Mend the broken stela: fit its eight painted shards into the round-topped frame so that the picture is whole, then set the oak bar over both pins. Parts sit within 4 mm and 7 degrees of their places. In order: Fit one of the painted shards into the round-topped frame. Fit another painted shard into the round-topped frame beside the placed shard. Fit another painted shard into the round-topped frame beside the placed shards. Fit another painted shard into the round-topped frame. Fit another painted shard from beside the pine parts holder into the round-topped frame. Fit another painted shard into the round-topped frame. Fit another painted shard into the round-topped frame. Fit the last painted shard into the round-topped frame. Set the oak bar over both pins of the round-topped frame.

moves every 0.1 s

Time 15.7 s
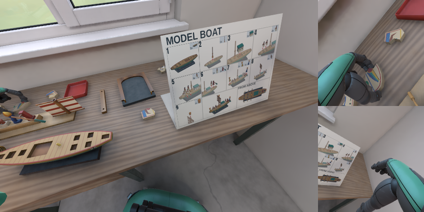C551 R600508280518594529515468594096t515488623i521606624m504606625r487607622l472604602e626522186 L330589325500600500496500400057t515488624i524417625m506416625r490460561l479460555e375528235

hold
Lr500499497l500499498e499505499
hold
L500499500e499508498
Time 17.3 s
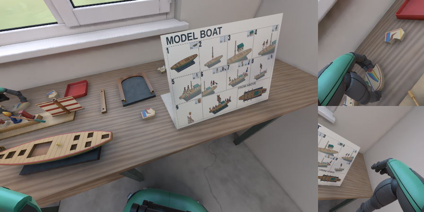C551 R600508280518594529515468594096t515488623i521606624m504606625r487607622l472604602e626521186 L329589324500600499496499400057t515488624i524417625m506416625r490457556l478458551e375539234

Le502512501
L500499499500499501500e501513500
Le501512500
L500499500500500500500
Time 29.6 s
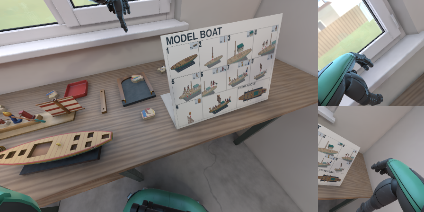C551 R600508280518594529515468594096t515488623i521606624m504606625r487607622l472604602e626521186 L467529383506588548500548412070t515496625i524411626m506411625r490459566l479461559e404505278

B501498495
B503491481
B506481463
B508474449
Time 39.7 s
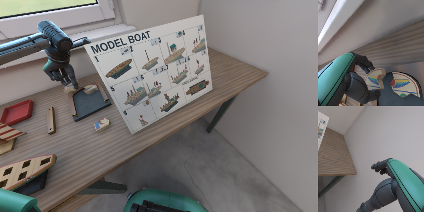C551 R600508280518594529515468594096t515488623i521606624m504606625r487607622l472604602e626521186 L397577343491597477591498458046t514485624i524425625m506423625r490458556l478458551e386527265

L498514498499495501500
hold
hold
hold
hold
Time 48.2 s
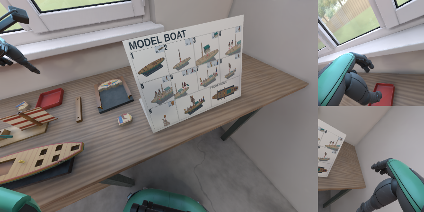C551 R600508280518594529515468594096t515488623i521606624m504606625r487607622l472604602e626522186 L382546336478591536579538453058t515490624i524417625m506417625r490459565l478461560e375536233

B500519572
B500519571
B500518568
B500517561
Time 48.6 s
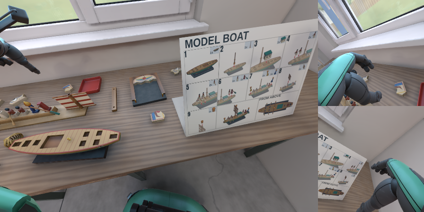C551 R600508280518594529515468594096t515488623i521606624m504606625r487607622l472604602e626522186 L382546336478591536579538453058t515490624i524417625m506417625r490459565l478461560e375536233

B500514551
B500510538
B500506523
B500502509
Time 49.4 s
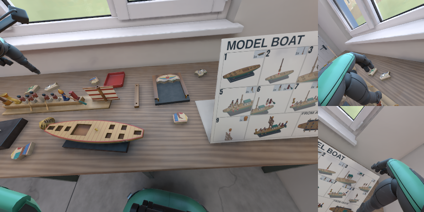C551 R600508280518594529515468594096t515488623i521606624m504606625r487607622l472604602e626522186 L382546336478591536579538453058t515490624i524417625m506417625r490459565l478461560e375536233

L496505511t500503500i500497500m500497500
L493510523501501500500t500505500i500495500m500494500
L489516534501503501500m500495500
L484519539501505502500
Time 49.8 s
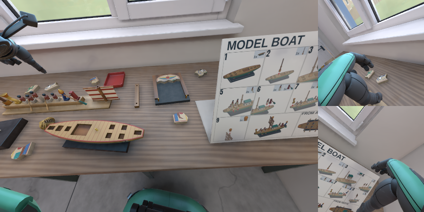C551 R600508280518594529515468594096t515488623i521606624m504606625r487607622l472604602e626522186 L379551345478590537578539451066t515493624i524413625m507412625r490459565l478461560e375534238

L478522539500505502500
L473523536498505501500
L467523528493505498500
L461522520487505494500
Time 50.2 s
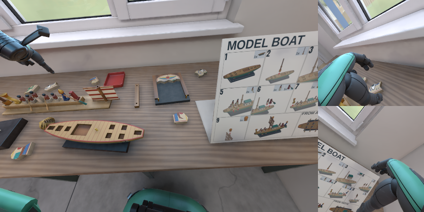C551 R600508280518594529515468594096t515488623i521606624m504606625r487607622l472604602e626522186 L367561360481592533574536443068t515494624i524412625m507412625r490459565l478461560e377532246

L455521511483505492500
L454523505482505491500
L459528501483505491500
L467533499485505492500
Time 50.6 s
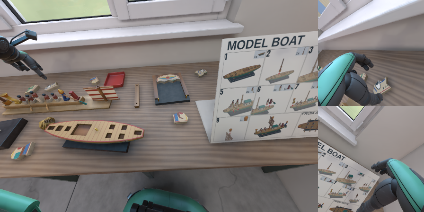C551 R600508280518594529515468594096t515488623i521606624m504606625r487607622l472604602e626522186 L350572362495600509573509432068t515494624i524412625m507412625r490459565l478461560e381530256

L480532499491504495500e508498519
L492525500496502498500
L497513500
hold
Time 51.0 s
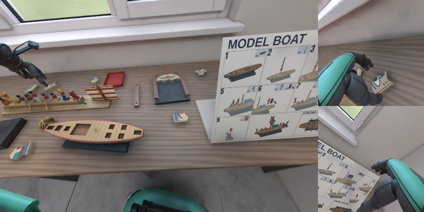C551 R600507279518594529515468594096t515488623i521606624m504606625r487607622l472604602e626522186 L344582361500600499571499429068t515494624i524412625m507412625r490459565l478461560e383530261

L500500499
hold
hold
L504504499501499500500
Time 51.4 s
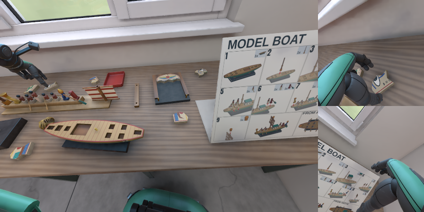C551 R600508279518594529515468594096t515488623i521606624m504606625r487607622l472604602e626522186 L344582361500600500571500429068t515494624i524412625m507412625r490459565l478461560e383530261

L507508497
L505512497500499500500
L502513499
L501512500
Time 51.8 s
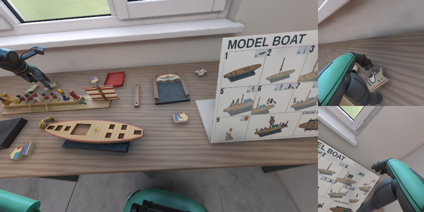C551 R600508279518594529515468594096t515488623i521606624m504606625r487607622l472604602e626522187 L346587360500600500572500430068t515494624i524412625m507412625r490459565l478461560e383531260

L500509500
L500504500
hold
hold
Lt500493500i500506500m500506500
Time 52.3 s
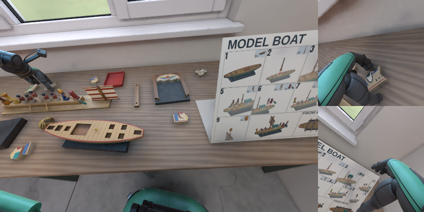C551 R600508279518594529515468594096t515488623i521606624m504606625r487607622l472604602e626522186 L346589360500600500572500430068t515494624i524412625m507412625r490459565l478461560e383531260

Lt500487500i500512500m500511500
Lt500487500i500512500m500512500
Lt500489500i500512500m500512500
Lt500491500i500512500m500512500
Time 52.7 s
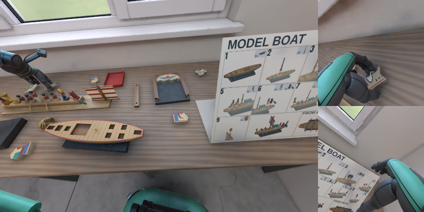C551 R600508279518594529515468594096t515488623i521606624m504606625r487607622l472604602e626522186 L346589360500600500572500430042t515481624i524425625m506424626r490459565l478461560e383531260

Lt500491500i500511500m500512500
Lt500500499i500499500m500501499
Lt501494499i499499499m500501498r500500499l501500499
Lt501489498i499500499m500502498r500500497l501500497
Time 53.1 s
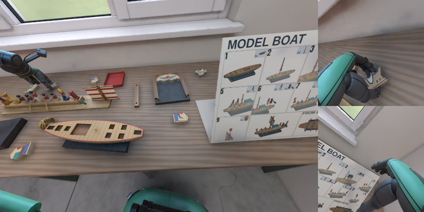C551 R600508279518594529515468594096t515488623i521606624m504606625r487607622l472604602e626522186 L346589360500600500572500430038t515481624i524429626m507427626r490459565l479461560e383531260

Lt501489498i499503499m500504498
Lt500488498i499506499m500507498r500500497
Lt500489498m499508498r500500497l501500497
Lt500493499i500504500m500506499
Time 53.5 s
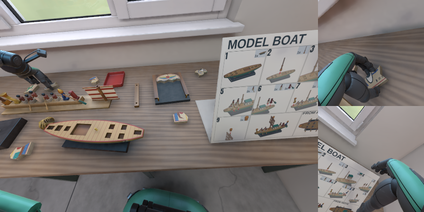C551 R600508279518594529515468594096t515488623i521606624m504606625r487607622l472604602e626522186 L346589360500600500572500430036t515479624i524429625m506427625r490459562l479461556e383531260

Lr500500497
Lr500500497l500500498
hold
hold
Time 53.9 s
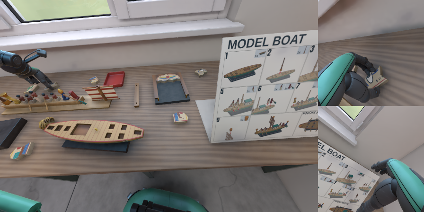C551 R600508279518594529515468594096t515488623i521606624m504606625r487607622l472604602e626522186 L346589360500600500572500430037t515480624i524429626m507427626r491460558l479461553e383531260

Lr499499499l500499499
hold
hold
Lr500499499l500499499
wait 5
L500494500
L500487500
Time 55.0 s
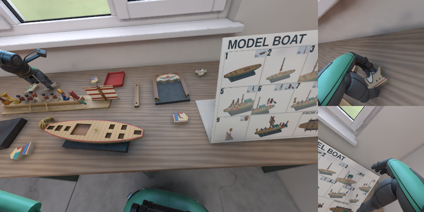C551 R600508279518594529515468594096t515488623i521606624m504606625r487607622l472604602e626522186 L346589360500600500572500430037t515480624i524429626m507427626r490458557l478459552e383531260

L502474499502504502500
L504464498504508503500
L510460495507514506500t500491499i499504499r500499499l500499499
L518463492511519510500t500490498i499505499m499507498
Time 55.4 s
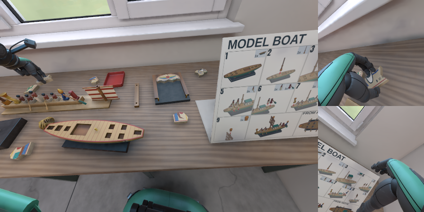C551 R600508279518594529515468594096t515488623i521606624m504606625r487607622l472604602e626522186 L348575360496600506563508422037t515480624i524429626m507427626r490458557l478459552e380531253

L526470489513520512500t501488498
L533477488513520513500
L537481487512520514500
L540483486510521514500
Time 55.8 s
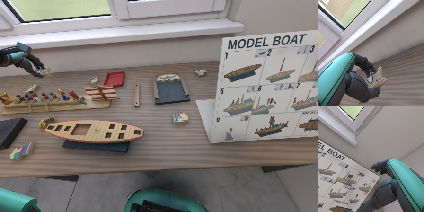C551 R600508279518594529515468594096t515488623i521606624m504606625r487607622l472604602e626522186 L361564356481594528533533412036t515480624i524429626m506427626r490457556l478458551e375535236

L542483486506522512500
L544481486501523510500
L545481487497524508500e499502490
L545480487495524506500e500502497
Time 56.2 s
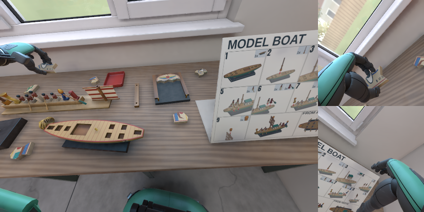C551 R600508279518594529515468594096t515488623i521606624m504606625r487607622l472604602e626522186 L380556350478589539496539408036t515480624i524429626m506427626r490457556l478458551e374537227

L545479487494525506500e500501502
L544480487494524506500
L536484490496516503500
L526489493498508500500
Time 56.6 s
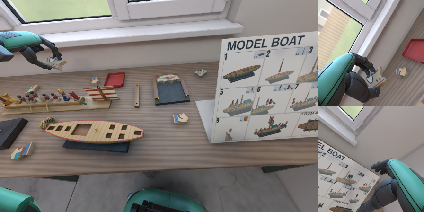C551 R600508280518594529515468594096t515488623i521606624m504606625r487607622l472604602e626522186 L398548345482590539465532412036t515480624i524429626m506427626r490457556l478458551e374537228

L515494496
L505498499499501499500t499488498
L500500500
hold
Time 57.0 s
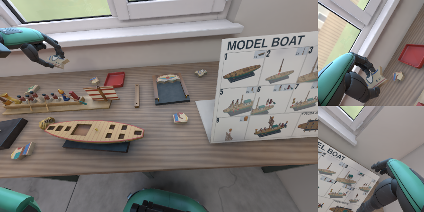C551 R600508280518594529515468594096t515488623i521606624m504606625r487607622l472604602e626522186 L402547344484591539463531413036t515480624i524430626m506427626r490457556l478458551e374536229

B500500499
B499500492
B496499479
B494499463
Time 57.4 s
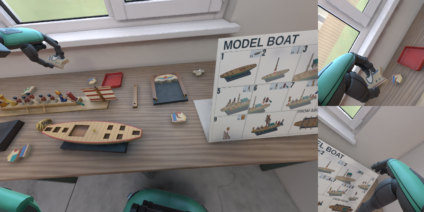C551 R600508280518594529515468594096t515488623i521606624m504606625r487607622l472604602e626521186 L401547344485591539463531412036t514480624i524430626m506427626r490457556l478458551e375536229

B491499450
B490499440
B488498433
B488498429
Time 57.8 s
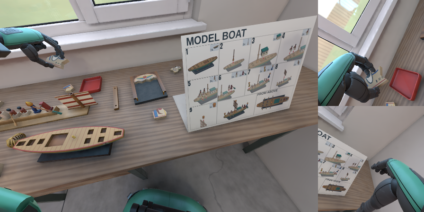C551 R600508280518594529515468594096t515488623i521606624m504606625r487607622l472604602e626522186 L401547344485591539463531412036t514480624i524430626m506427626r490457556l478458551e375536229

B488499428
B489499431
B490499438
Lt501488498i499505499 B491499449
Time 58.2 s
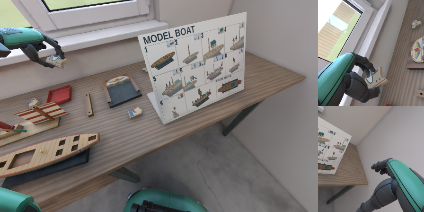C551 R600508280518594529515468594096t515488623i521606624m504606625r487607622l472604602e626522183 L401547344484591539463531412036t514480624i524430626m506427626r490457556l478458551e375536231

B493499462
B496499476
hold
hold
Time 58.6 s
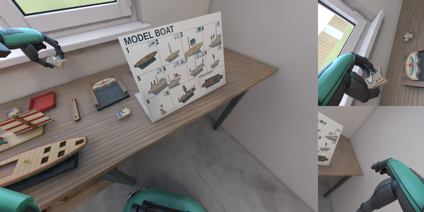C551 R600508280518594529515468593096t515488623i521606624m504606625r487607622l472604602e626522186 L401547344484591539463531412036t514480624i523430626m506427626r490457556l478458551e374536229

hold
hold
hold
L512502499499502500500
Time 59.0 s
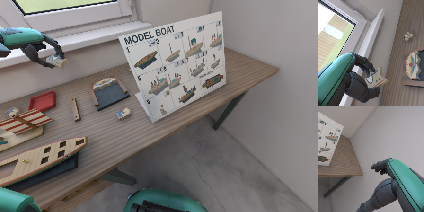C551 R600508280518594529515468594096t515488623i521606624m504606625r487607622l472604602e626522186 L401547344484591539463531412036t514480624i523430626m506427626r490457556l478458551e374536229

L524507498497506500500
L535509496494513502500
L540510495490519503500
L535516499487521501500
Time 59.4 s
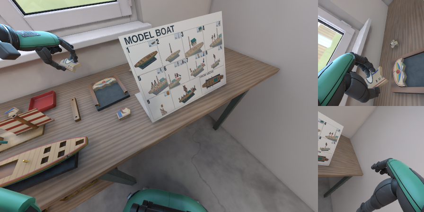C551 R600508280518594529515468594096t515488623i521606624m504606625r487607622l472604602e626522186 L415551343489594533447522418036t514480624i523430626m506427626r490457556l478458551e375534234

L526524505485521500500
L515531507484521499500
L507536505484521499500
L502538504485520498500
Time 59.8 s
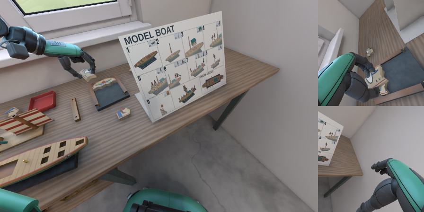C551 R600508280518594529515468594096t515488623i521606624m504606625r487607622l472604602e626522186 L423562344496599515427507432036t514480624i523430626m506427626r490457556l478458551e377531247

L501539503486519497500
L501533502491514498500
L500525501496507499500
L500513500t501490498i499504499m501505499
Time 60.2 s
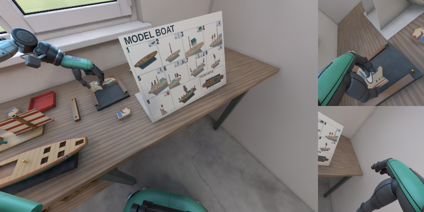C551 R600508280518594529515468594096t515488623i521606624m504606625r487607622l472604602e626521186 L424578344501600498412500452036t514480624i523430626m506427626r490457556l478458551e381531256

Lt501492499
L500499499
Lt501490498
Lt501488498i500505499m500506499
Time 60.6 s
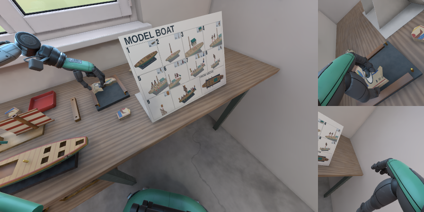C551 R600508280518594529515468594096t515488623i521606624m504606625r487607622l472604602e626522186 L423580344501600498412500452037t515480624i523430625m507427626r490457556l478458551e381532256

L500500499
L500502497m500507498
L500503496
L501503497500500499500
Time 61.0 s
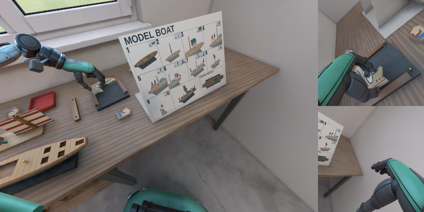C551 R600508280518594529515468594096t515488623i521606624m504606625r487607622l472604602e626522186 L423580343501600498413500451036t515480624i524430625m507427626r490457556l478458551e380532255

L501503498
L500504499
L500504500
L500504501
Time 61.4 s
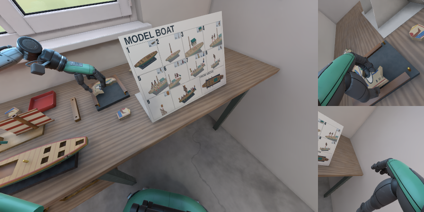C551 R600508280518594529515468594096t515488623i521606624m504606625r487607622l472604602e626522186 L424582343502600498413501451036t515480624i524430625m507427626r490457556l478458551e380532254

L499502502
L498500503
L498499504
L498499504
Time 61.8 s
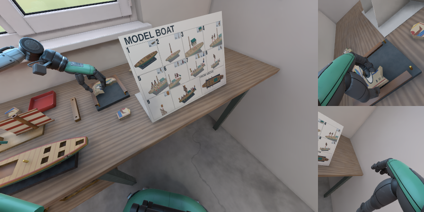C551 R600508280518594529515468594096t515488623i521606624m504606625r487607622l472604602e626522186 L423583344502600498412501452036t515480624i524430625m507427626r490457556l478458551e381532256

L499501502499500502500
L501503501498500504500
L502503500497500505500
L502503500498500504500e502495505
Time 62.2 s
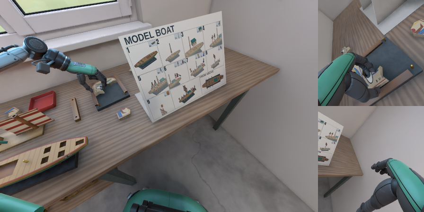C551 R600508280518594529515468594096t515488623i521606624m504606625r487607622l472604602e626522186 L423584345497600495413495452036t515480624i524430625m507428626r490457556l478458551e382532258

L501503500499500502500
L500502500
L500503499
L500502500
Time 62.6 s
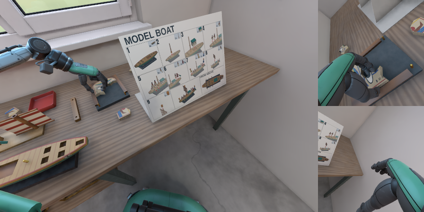C551 R600508280518594529515468594096t515488623i521606624m504606625r487607622l472604602e626522186 L423585345495600494413493452036t515480624i524430625m507428626r490457556l478458551e382531258

L500502500
L500502500
L500499500
hold
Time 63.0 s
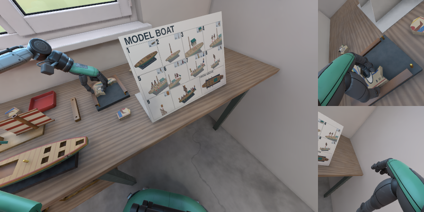C551 R600508280518594529515468594096t515488623i521606624m504606625r487607622l472604602e626522186 L423586345495600494413493452036t515480624i524430625m507428626r490457556l478458551e382531259

hold
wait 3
Lt501489498m500506498
Lt501495499i500502499m500503499
L500499499t500501500i500499500m500499500
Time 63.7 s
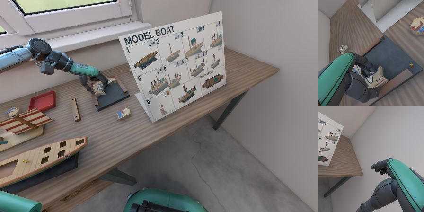C551 R600508280518594529515468594096t515488623i521606624m504606625r487607622l472604602e626522186 L423586345495600494413493452037t515480624i524430625m507427626r490457556l478458551e382531259

L500498499
L500497500t500501500i500498500m500498500
Lt500502500i500498500m500498500
Lt500503500i500496500m500497500
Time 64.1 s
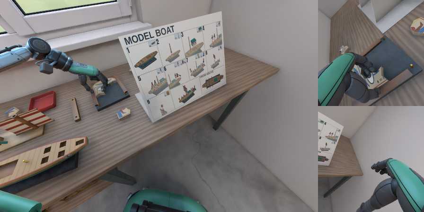C551 R600508280518594529515468594096t515488623i521606624m504606625r487607622l472604602e626522186 L423585345495600494413493452040t515482624i524428625m507425626r490457556l478458551e382531259

Lt500503500i500495500m500496500r500502503l500501501
Lr500502506l501502505
L500499499r500501505l500502504
L500494499t500506500i500493500m500494499r500500503l501502504
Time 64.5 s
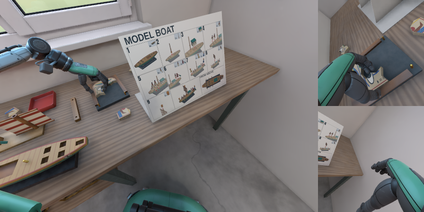C551 R600508280518594529515468594096t515488623i521606624m504606625r487607622l472604602e626522186 L423585345495600494413493452048t515484624i524423625m507421626r490459561l478460555e382531258

L500488500t500511500i500488500m500489499r500500502l500501504
L500480500t500516500i500484500m500485500r500500502l501500504
L502474503501499500500t500513500i499488500m500488500
L511474515506493500500r500500502
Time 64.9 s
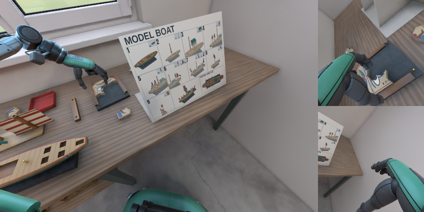C551 R600508280518594529515468594096t515488623i521606624m504606625r487607622l472604602e626522186 L424576346496600496414494450079t515500625i524406625m507406626r490459563l479461559e382530259

L521478528512487499500r500500502l500500501
L527487536517484498500i500499500
L529496540519482497500r500500502
L531500542517482496500
